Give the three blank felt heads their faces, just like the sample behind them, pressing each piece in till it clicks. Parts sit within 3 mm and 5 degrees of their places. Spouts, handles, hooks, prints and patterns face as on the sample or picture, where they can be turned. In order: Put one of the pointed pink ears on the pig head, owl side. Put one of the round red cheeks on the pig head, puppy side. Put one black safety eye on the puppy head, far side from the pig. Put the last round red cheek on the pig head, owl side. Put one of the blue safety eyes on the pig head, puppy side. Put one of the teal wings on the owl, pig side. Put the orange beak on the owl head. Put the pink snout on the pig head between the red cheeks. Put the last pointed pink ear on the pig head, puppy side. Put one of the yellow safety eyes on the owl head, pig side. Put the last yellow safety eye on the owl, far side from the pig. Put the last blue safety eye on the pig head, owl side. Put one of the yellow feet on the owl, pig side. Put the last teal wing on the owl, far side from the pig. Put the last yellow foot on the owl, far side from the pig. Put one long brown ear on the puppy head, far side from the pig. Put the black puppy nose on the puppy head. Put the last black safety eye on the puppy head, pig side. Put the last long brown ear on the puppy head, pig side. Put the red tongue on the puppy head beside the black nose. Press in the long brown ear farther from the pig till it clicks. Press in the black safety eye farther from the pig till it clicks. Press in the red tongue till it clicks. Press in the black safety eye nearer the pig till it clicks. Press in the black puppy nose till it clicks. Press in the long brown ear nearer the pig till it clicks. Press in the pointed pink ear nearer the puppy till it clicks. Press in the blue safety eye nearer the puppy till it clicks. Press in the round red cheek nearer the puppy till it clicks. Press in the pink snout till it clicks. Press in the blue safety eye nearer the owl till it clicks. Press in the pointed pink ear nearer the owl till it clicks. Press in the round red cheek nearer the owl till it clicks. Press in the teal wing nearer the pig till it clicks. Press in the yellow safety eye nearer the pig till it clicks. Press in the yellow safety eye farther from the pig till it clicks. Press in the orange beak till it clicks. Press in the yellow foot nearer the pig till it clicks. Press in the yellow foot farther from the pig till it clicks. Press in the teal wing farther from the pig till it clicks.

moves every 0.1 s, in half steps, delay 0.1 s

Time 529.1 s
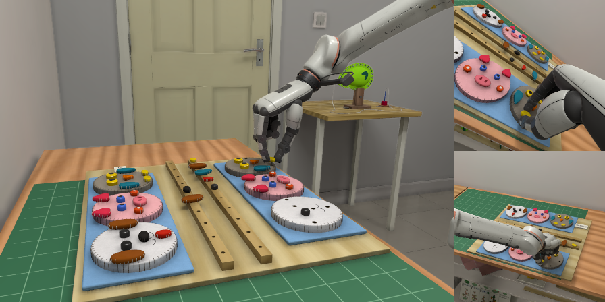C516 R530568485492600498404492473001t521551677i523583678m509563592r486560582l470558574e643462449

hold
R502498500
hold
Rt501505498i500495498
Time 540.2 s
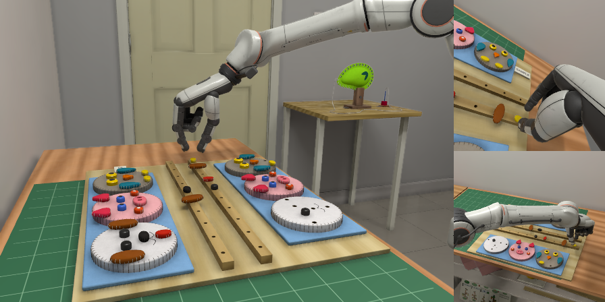C516 R479565498492600500401492490007t521546677i522586678m509562605r486557594l469556585e608483462

R502520500
R502526498
R502524500
R502522500
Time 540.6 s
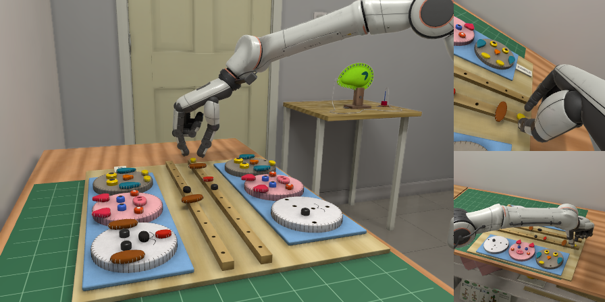C516 R479569498492600500401492491007t521546677i522586678m509562605r486557594l469556585e607484462

R502516500
hold
hold
hold
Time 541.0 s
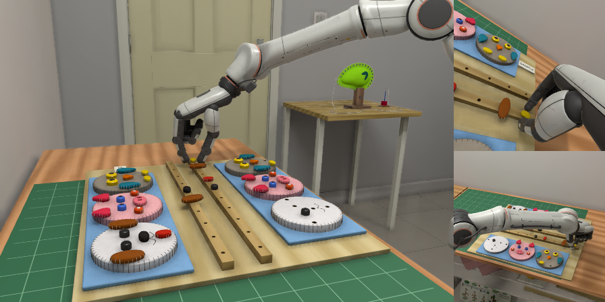C516 R479573498492600500401492491007t521546677i522586678m509562605r486557594l469556585e607485463

R502498498
Rt500504500i500498500
Rt500507500i500496500
Ri501495500
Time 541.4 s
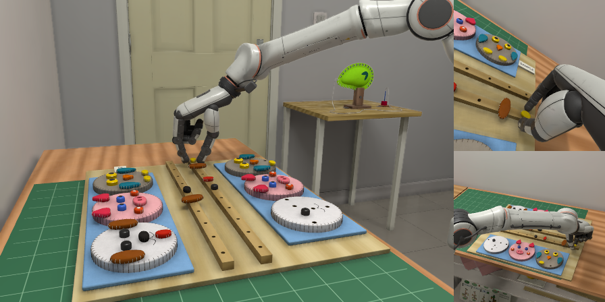C516 R479573498492600500401492491004t521548677i522585678m509562605r486557594l469556585e607485463

Rt500501499i501495500
R502498500t500504499i500499500
Rt500508497i500496498m500500498r500501498l501500498
R502496500t501510498i501495498m500499495r500500496l501501496
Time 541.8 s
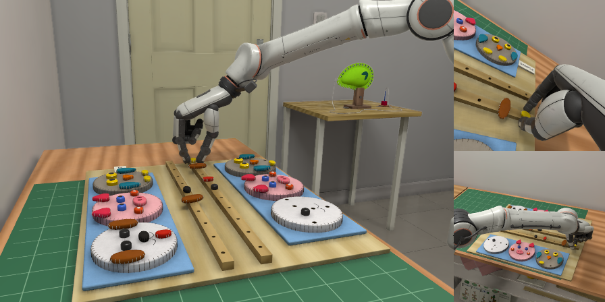C516 R479573498492600500401492491002t521549677i522582678m509562605r486557594l469556584e607485463

R502490500r500500496
R502482500m500500495r500500496l501501496
R502472500i501494498m500500495r500500496l501501497
R506466499t500504499i500496499r500501496l500501497
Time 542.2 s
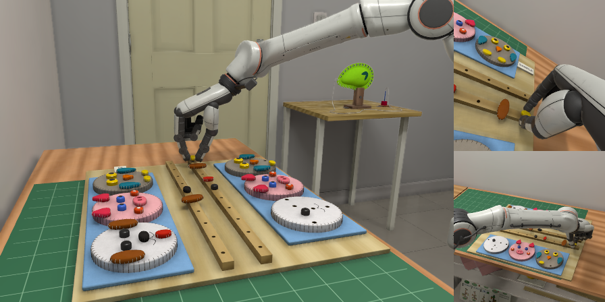C516 R479570498492600500401492491000t521552677i523582678m509562599r486557588l470557579e607484463

R524458498m500500496r500501497l500500497
R548458498500496500500t501504499m500500498r500502498
R575472497500490500500m500500499l501499500
R593490496500488500500m500500501
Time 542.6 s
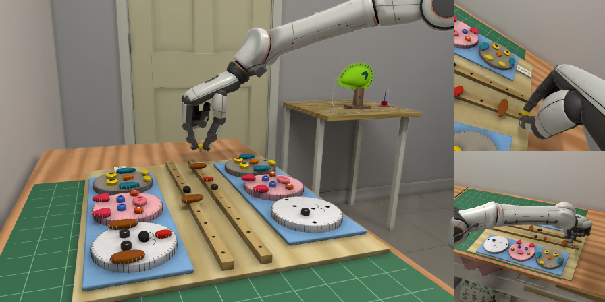C516 R486563497491600500401491489000t521552677i523582678m509562595r486558585l469557577e612480461

R605496494500488500500
R605498494500488498500t501505498i501495498m500500499
R601500495497488496500t501506498i501494498r499500499l500501499
R599502497497488496500t501507498i501493498m500501497r499501498l500501498
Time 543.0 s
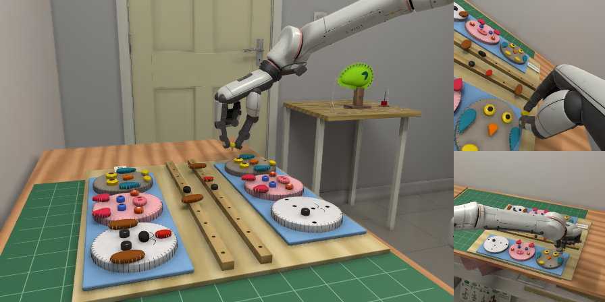C516 R511562496490600500403490479000t521551677i523582678m509562595r486559585l470557577e630468456

R585502497499488496500m500501497r500501497
R568506496499490496500r500501497l500501498
R544512496m500500498
R524514498
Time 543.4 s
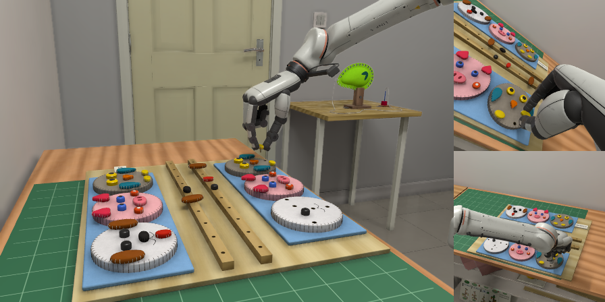C516 R526564495491600499404491473000t521551677i523581678m509563593r486560582l469559575e639464454

Rt501506499i500495499
R502502500t501505499i500497499m500499501r500500501l501499501
Rm500499503r500499502l501499502
Rt501505499r500499503
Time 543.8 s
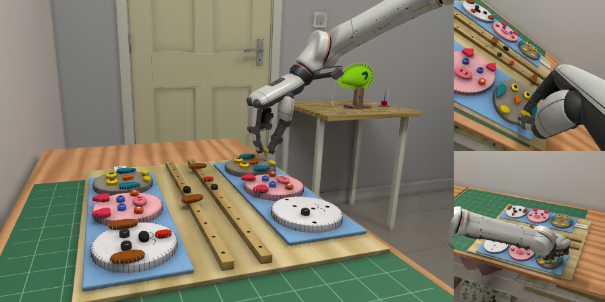C516 R527565495492600499404492473000t521551677i522583678m509563593r486560583l469558575e639464454

R502500500m500500503l501499502
R502506500
R502512498
R502512498
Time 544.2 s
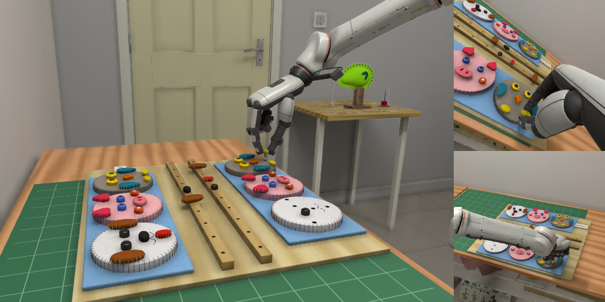C516 R527567495492600498404492473001t521551677i522583678m509562596r486559585l470557577e638464454

R502510500
R502508500
R502506500
R502504498
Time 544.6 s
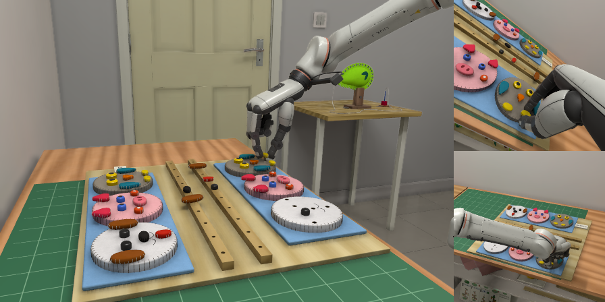C516 R527568495492600498404492473001t521551677i522583678m509562596r486559585l470557577e638465455

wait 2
R500498500
Rt501504499i501496499r500500501
Rt500501500i500499500r500500501
Rt500499500i500501500r500500499
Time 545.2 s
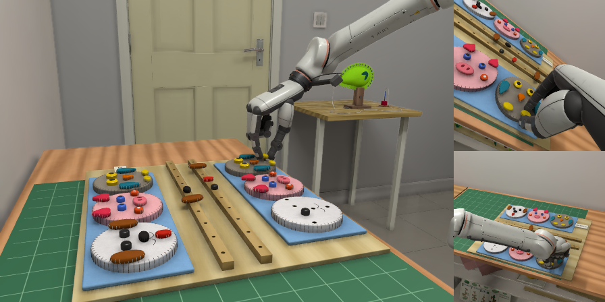C516 R527569495492600499404492473001t522550677i523584678m509562596r486559586l470557577e638465455

Rt500499500i500501500r500500499
Rt500498500i500502500
Rt500498500i499503500
Rt500496500i499504500
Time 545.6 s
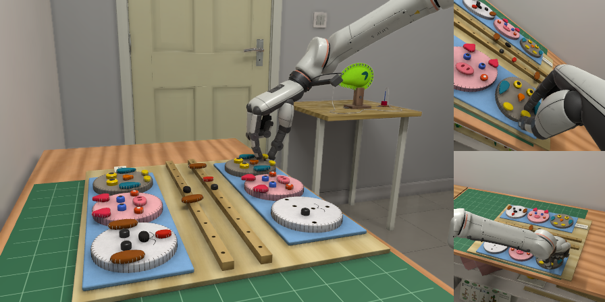C516 R527569495492600499404492473005t521548678i522586679m509563596r486559585l470557577e638465455

Ri499502500m500500503r500500503l500500502
Rt500498499r500498504l500498503
Rt500500499m499500503r500497505l501498504
Ri500499499m499500503r500498504l501499504
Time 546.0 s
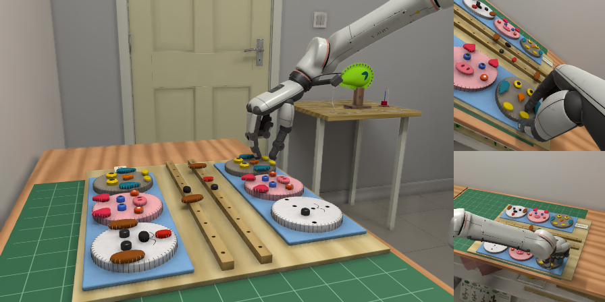C516 R527569495492600499404492473009t521545677i522588679m509562599r486557588l469556580e638465455

Rm499500503r500500503
Ri500499500m500500503r500500502l500500502
Rm500500503r500501502l500500502
Rm500500503
R502496498t500497500i500503500m499500503
R498482498t500492500i500508500
